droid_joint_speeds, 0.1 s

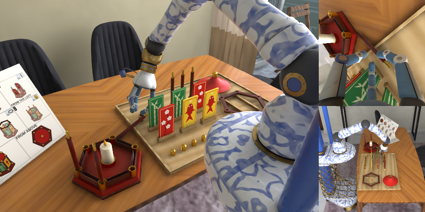R joints 0 59 8 83 27 51 59, 546 165 823, -19 45 -87, 24 -84 -49, 28, tips 0 -22 147, 19 11 146, -19 11 147. Torso joints 562. Base. Camera -162 483 1366, 71 -42 -57, -52 -86 -1

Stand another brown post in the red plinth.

[0.02, 0.14, 0.00, -0.04, 0.05, -0.07, 0.02, 0.81, 0.000, 0.000, 0.000, 0.000, 0.000, 0.000, 0.000, 0.000, 0.000, 0.000, 0.000, 0.000, 0.00]
